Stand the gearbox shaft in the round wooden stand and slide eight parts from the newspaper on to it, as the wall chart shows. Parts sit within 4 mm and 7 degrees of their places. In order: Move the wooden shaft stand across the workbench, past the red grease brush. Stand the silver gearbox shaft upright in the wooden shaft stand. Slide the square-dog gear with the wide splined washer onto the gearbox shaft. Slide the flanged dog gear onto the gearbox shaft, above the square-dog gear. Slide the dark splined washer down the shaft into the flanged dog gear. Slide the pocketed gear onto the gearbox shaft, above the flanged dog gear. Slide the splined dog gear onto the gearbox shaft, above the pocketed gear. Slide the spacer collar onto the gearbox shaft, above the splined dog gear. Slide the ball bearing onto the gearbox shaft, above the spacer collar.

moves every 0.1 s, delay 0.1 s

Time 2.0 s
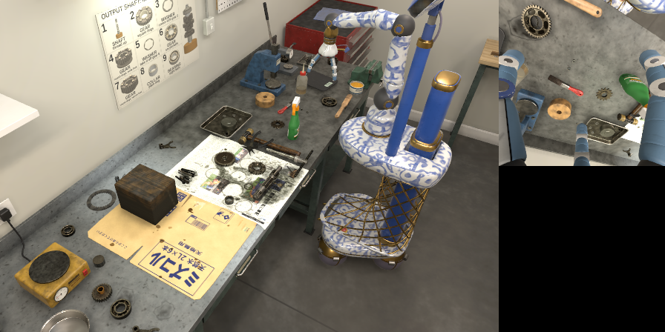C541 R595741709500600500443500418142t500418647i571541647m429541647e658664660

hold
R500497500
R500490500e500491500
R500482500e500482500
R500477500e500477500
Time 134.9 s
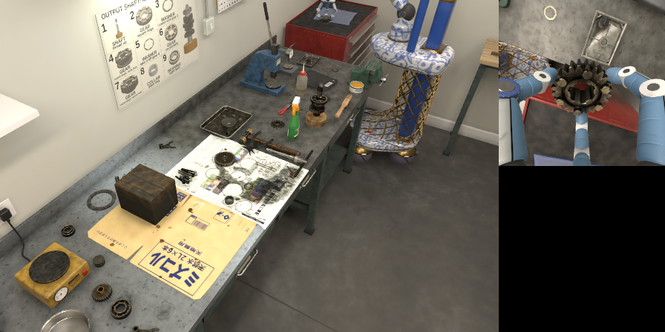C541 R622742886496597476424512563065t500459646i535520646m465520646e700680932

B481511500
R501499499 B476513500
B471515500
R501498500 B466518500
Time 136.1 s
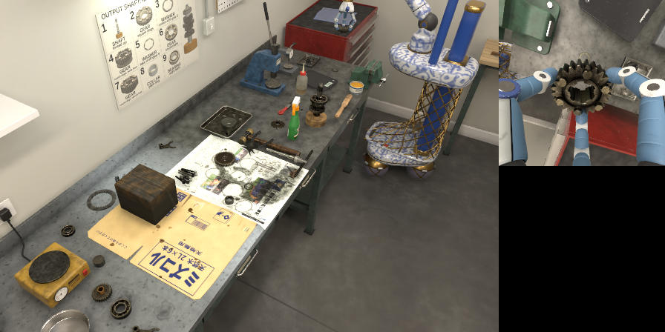C541 R644743843496597476424512563065t500459646i535520646m465520646e722680890

B453525500
B455524500
B458523499
B461521500
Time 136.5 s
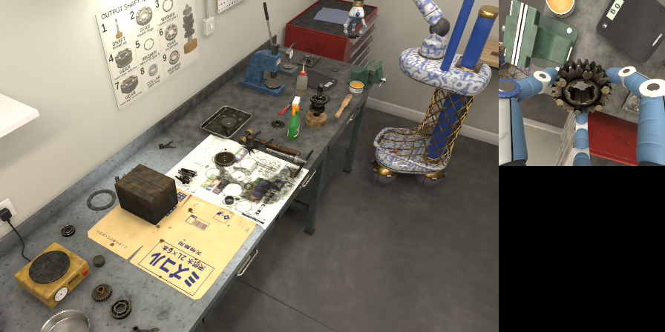C541 R656742821496597476424512563065t500459646i535520646m465520646e734680866

B465519500
Rm526481489 B469516500
B474514500
B479511500
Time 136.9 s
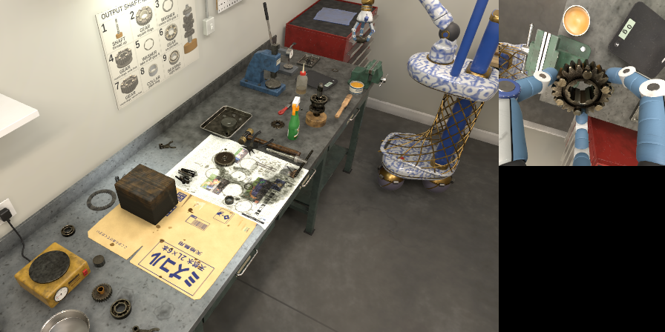C541 R662742808496597476424512564065t500459646i535520646m465520646e740680855

B484508500
B490505500
hold
B499503500
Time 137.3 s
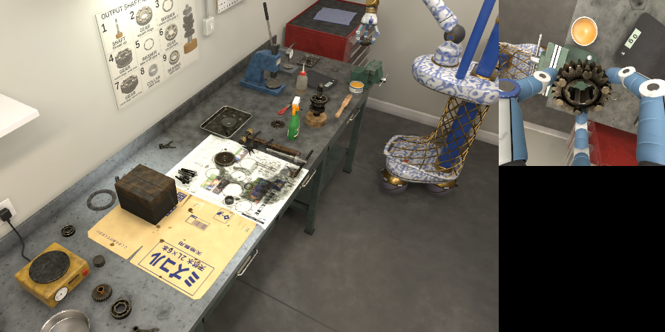C541 R666742801496597476424512564065t500459646i535520646m464519646e744680848

B501508500
B501514500
B502520500
B502525500
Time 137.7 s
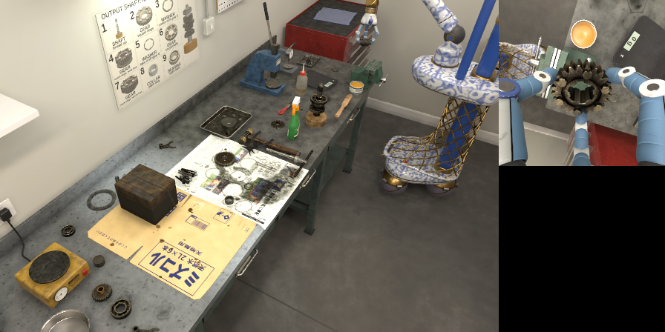C541 R664742798496597476424512563065t500459646i535520646m464519646e741680844

B503530499
B504535500
B504540500
Ri475482490m527482489 B504545500
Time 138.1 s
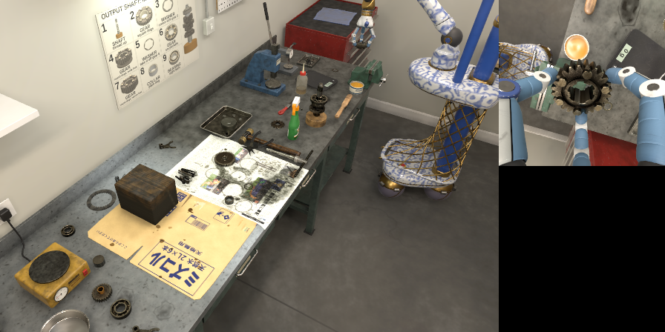C541 R657742790496597476424512564065t500459646i535520646m464519646e734680836

B505549500
B506551500
B506553500
B505556500
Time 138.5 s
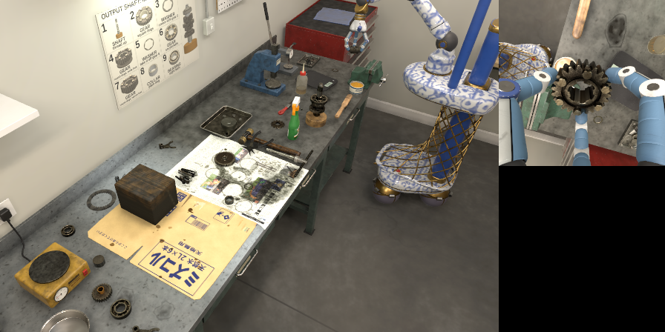C541 R643742774496597476424512564065t500459646i535520646m465520646e721680821

B505558500
B506558500
B506558499
B506557499
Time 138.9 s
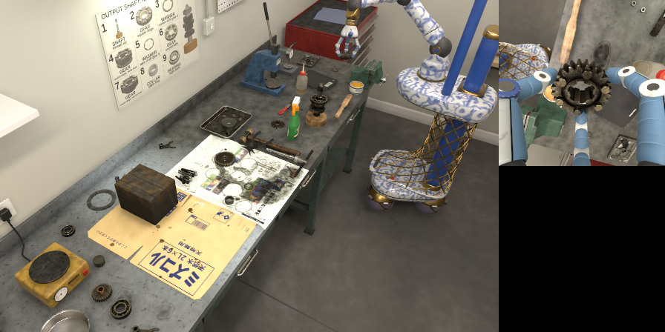C541 R628742755496597476424512564065t500459646i535520646m465520646e706680802

B505556500
B505555501
B505553500
B505549500
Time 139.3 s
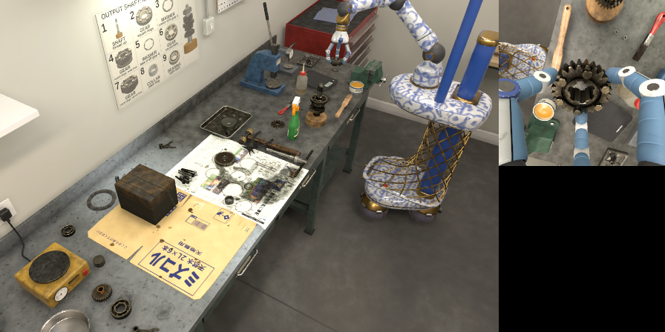C541 R611742735496597476424512564065t500459646i535520646m465520646e687680780

B505545500
B504542500
B504538499
B503533500
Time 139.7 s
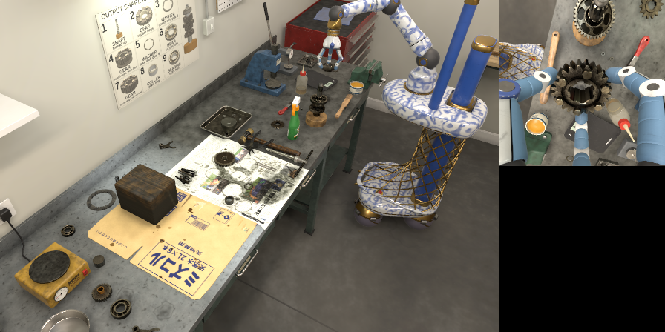C541 R600742722496597476424512564065t500459646i535520646m465520646e678680769

B503527500
B502521500
B502516500
B501510500
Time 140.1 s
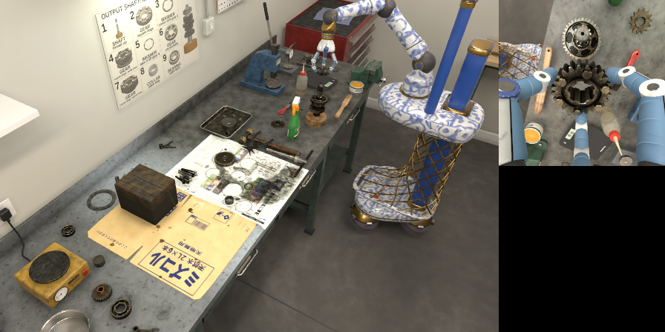C541 R592743713496597476424512564065t500459646i535520646m465520646e669680758

hold
hold
hold
hold
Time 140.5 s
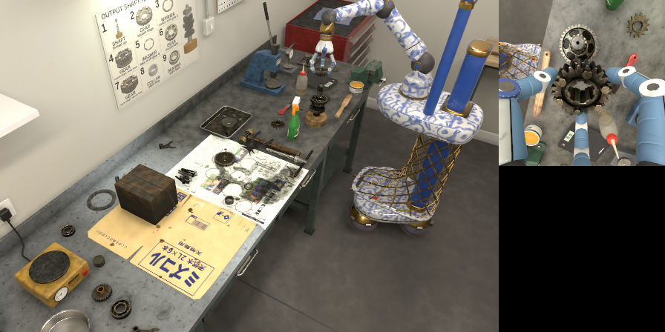C541 R591742711496597476424512564065t500459646i535520646m465520646e668680758

hold
R499497485
R498497470
R497499464
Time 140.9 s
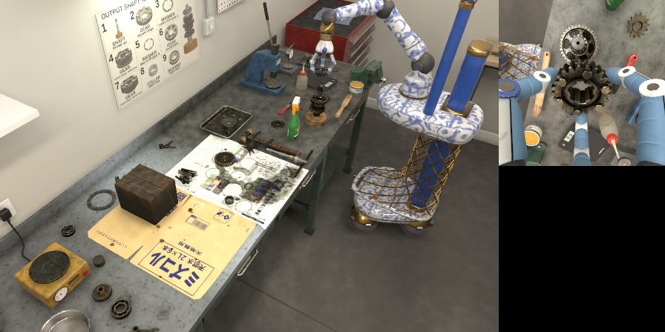C541 R590742708496597476424512564065t500459646i535520646m465520646e666681755

R498502472
R500507487
R501513498
R500514501
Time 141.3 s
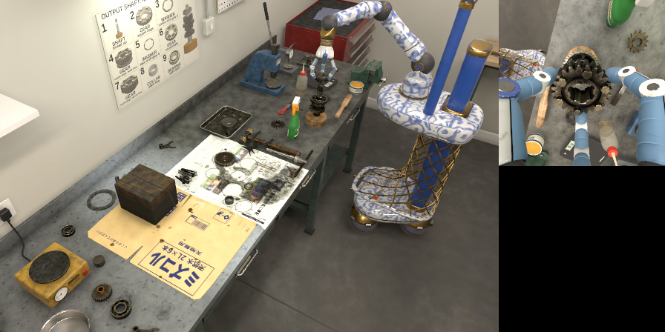C541 R589744698496597477424512564065t500459646i535520646m465520646e664681752

R499512498500500500500
R500508495506500499500
R500506495513500498500
R500507495516500497500
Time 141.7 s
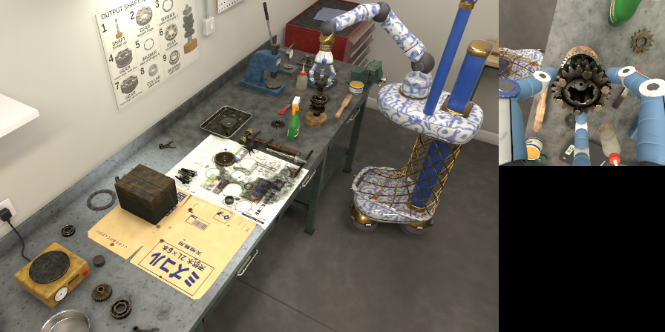C541 R589750698497598479424511564065t500459646i535520646m465520646e662683751

R500509495515500497500
R500512499508500499500
R501514502500500501500
R501514504496500501500
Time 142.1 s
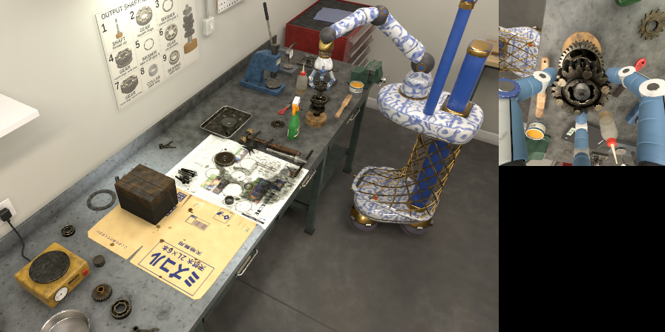C541 R589755696500600498424501565065t500459646i535520646m465520646e657683741

R501513503495500501500i476483490m527482488
R501513501
R501511501
R500507500501500500500
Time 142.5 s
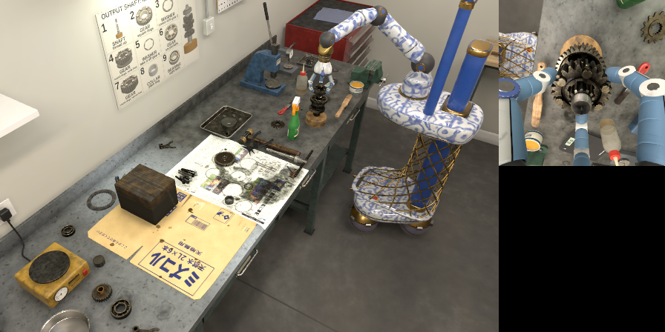C541 R589761697499600493424504565065t500459646i535520646m465520646e657685746

R500504498503500500500
hold
hold
R500498501
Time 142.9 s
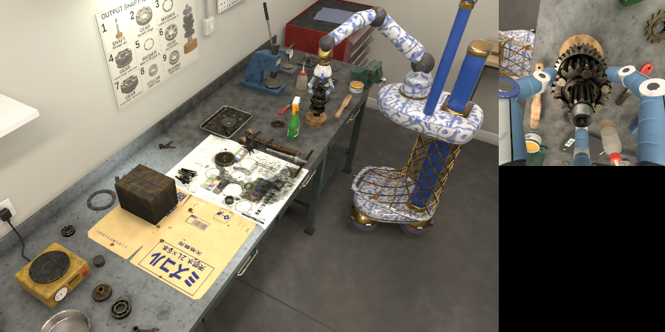C541 R589764697499600496424502565065t500459646i535519646m465520646e656686744

hold
R500499500
R501502499502500499500
R501504498504500499500
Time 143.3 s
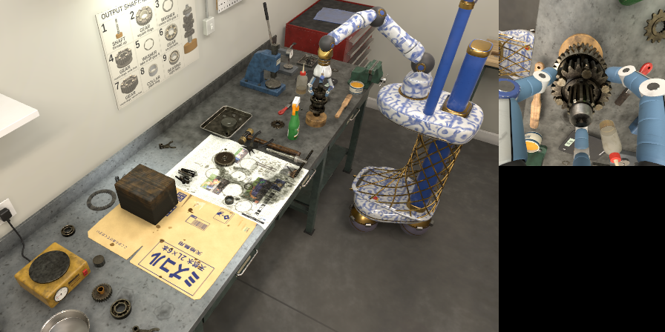C541 R589764697499600496424502565065t500459646i535519646m465520646e656686744

R500504497504500499500
R500502499
hold
R501499500i475484491m526481489
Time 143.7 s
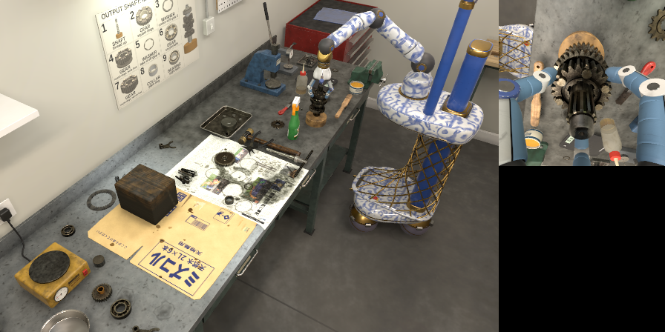C541 R589767697500600500424500565065t500459646i535519646m465520646e654687742

hold
hold
R500498500
R500499500t500516496i482489494m519486493
Rt500505499i495497499m506496499
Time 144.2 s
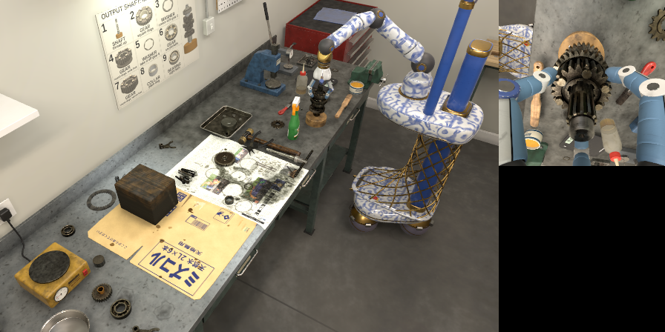C541 R589767696500600500424500565065t500459646i535520647m465519646e654687742

Rt500499500i501500500m499500500
Rt500499500i501501500m499501500
Rt500499500i501501500m499501500
Rt500498500i502501500m499501500
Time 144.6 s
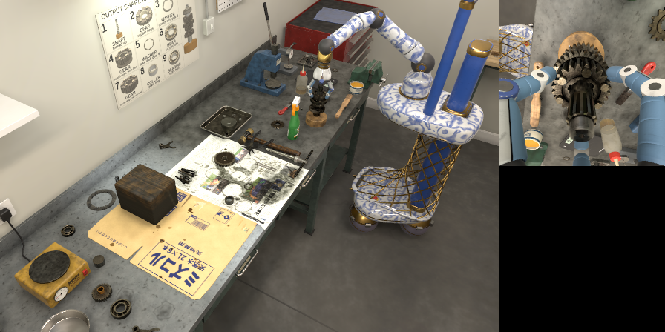C541 R589767696500600500424500565072t500455646i538521647m462521647e654687742

Rt500497500i503501500m498501500
hold
Rt500499500i502501500m498502500
Ri501501500
hold
Ri500501500
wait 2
R501486500t500503500i497499500m503498500
R501470500t500509500i492496500m508496500
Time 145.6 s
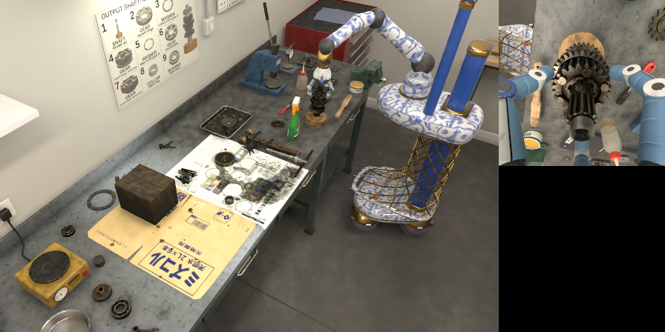C541 R589767696500600500424500565076t500454646i540523647m460523647e654687742

R501457500t500502500i497498500m503498500
R499452497500502500500t500509498i488493497m512493497
R497457488500507500500t500504500i497498500m503498500
R494465478500512500500t500504501i497498501m503498501
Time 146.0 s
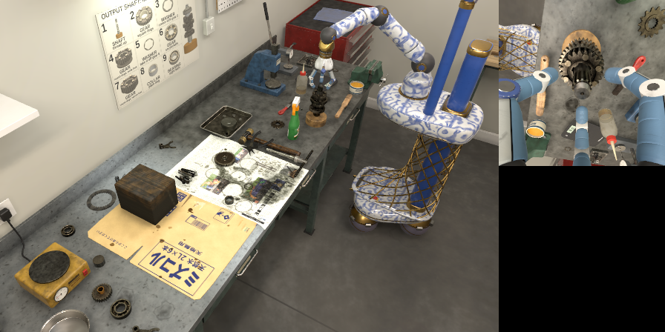C541 R589748696500600500426500567057t500462646i531518646m469518645e657682738

R492478471500515499500t500503500i496497500m504498500
R491489468500517499500t500511497i484491495m515491495
R491496467500518500500t500501500i501501500m499500500
R492498468500518500500
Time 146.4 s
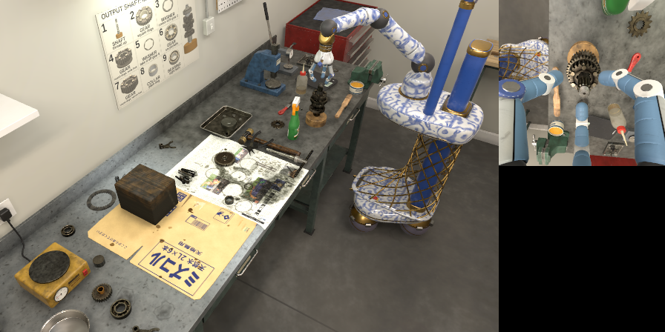C541 R586740685501600500440500580044t500468645i525514645m475514645e654683729

R493500473500515500500t500495502
R494500480500511500500i503502501
R497500490
hold
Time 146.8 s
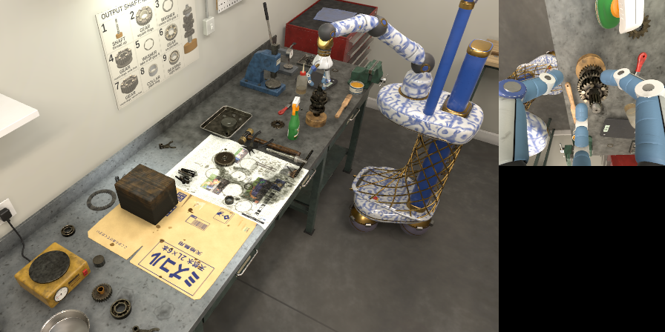C541 R582740674501600500459500591053t500465647i530517647m470517646e650688717

R500500500
hold
hold
B500502500
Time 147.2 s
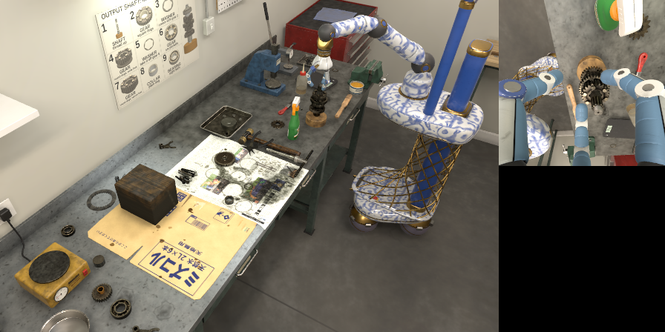C541 R582740673500600500460500591054t500465647i530518647m470517646e650688716

B500505500
B500509500
R500500500500501500500 B501514500
B501518500
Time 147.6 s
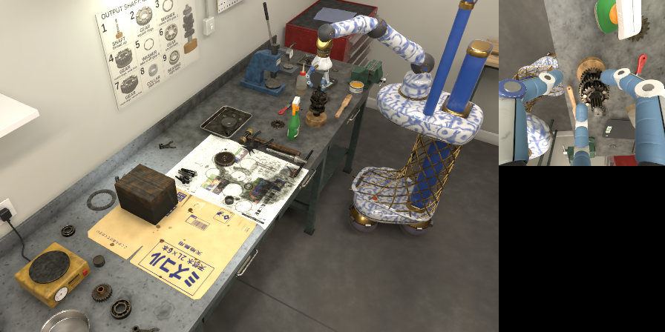C541 R581740671500600500460500591054t500465647i530518647m470517646e648688714

R500500500500500500500 B501521499
R500500499 B501524499
B501528500
B501532500
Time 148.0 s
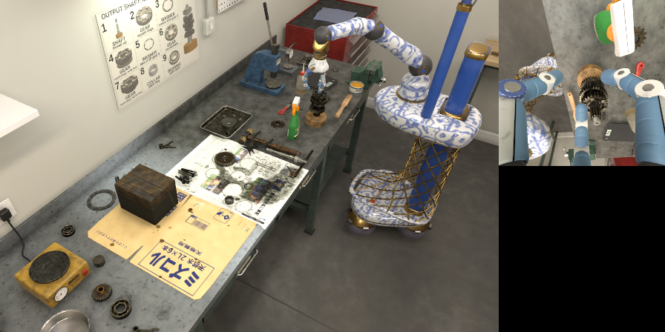C541 R576740665500600500460500592054t500465647i530518647m470517646e644688708

B502535500
B502538499
B502540499
B502543499
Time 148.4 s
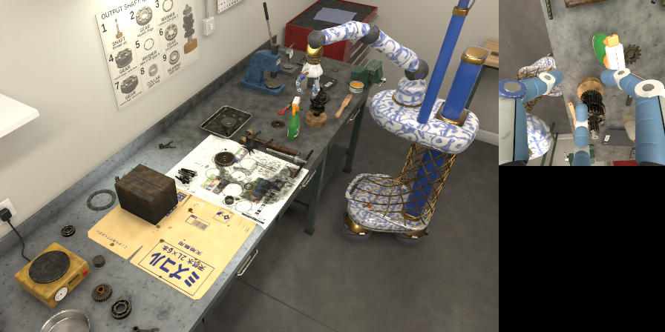C541 R567740653500600500460500592054t500465647i530518647m470517646e635688697

B502545500
B502547500
B502549499
B502551499
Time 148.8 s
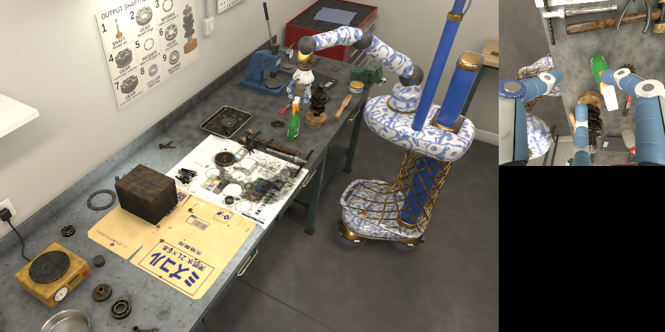C541 R556740639500600500460500592054t500465647i530518647m470517646e624688682

B502552499
B502552500
B502552500
B503553499
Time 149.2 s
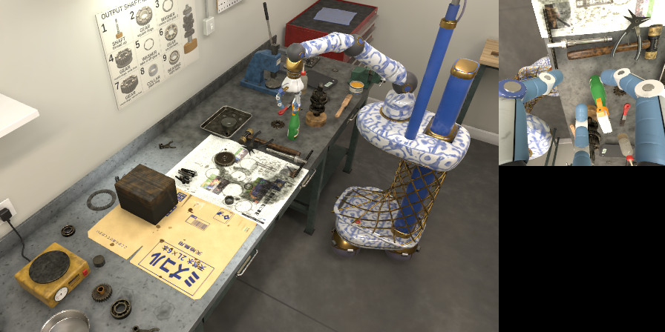C541 R541740619500600500460500592054t500465647i530518647m470517646e607688660

B503553499
B502553499
B502552500
B502551499
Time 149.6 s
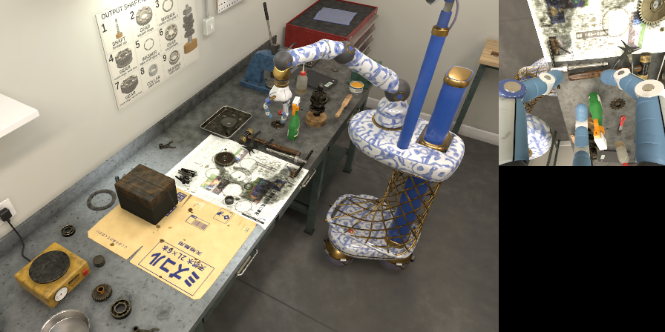C541 R529740604500600500461500592054t500465647i530518647m470517646e597688647

B502550499
B502548499
B502546500
B502544500
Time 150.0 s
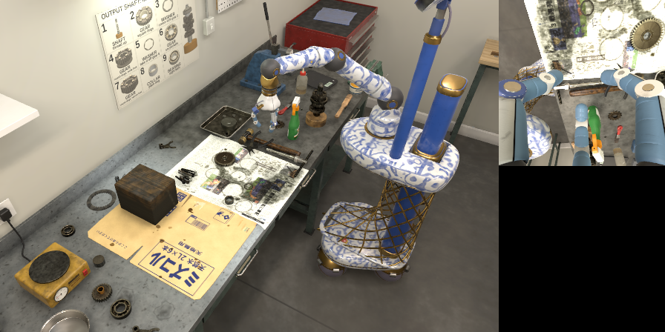C541 R515740586500600500461500592054t500465647i530518647m470517646e581688627

B502542500
B502540499
B502537499
B501533499
